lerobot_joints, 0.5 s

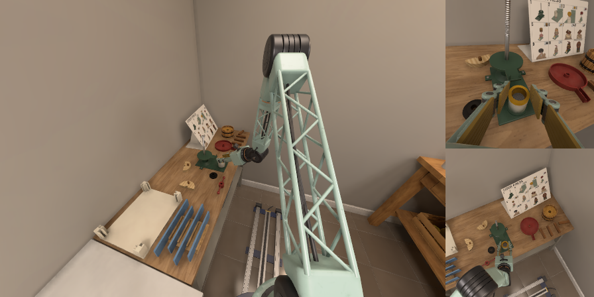R joints 22 51 123 127 51 6, 861 -109 907, 73 37 -57, 45 -89 0, 52. Torso joints 155. Base. Head -20 36. Camera 62 180 1601, 76 -28 -58, -34 -94 0
{"j1.pos": 22.0, "j2.pos": 50.6, "j3.pos": 122.9, "j4.pos": 127.4, "j5.pos": 51.3, "j6.pos": 6.0, "grip.pos": 30, "t1.pos": 155.2, "forward.pos": 0.0, "left.pos": 0.0, "turn_left.pos": 0.0, "pan.pos": -20.1, "tilt.pos": 35.6}

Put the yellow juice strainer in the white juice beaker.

{"j1.pos": 22.0, "j2.pos": 50.5, "j3.pos": 122.9, "j4.pos": 127.4, "j5.pos": 51.2, "j6.pos": 6.1, "grip.pos": 40, "t1.pos": 155.2, "forward.pos": -0.1, "left.pos": 0.0, "turn_left.pos": 0.0, "pan.pos": -20.1, "tilt.pos": 35.6}
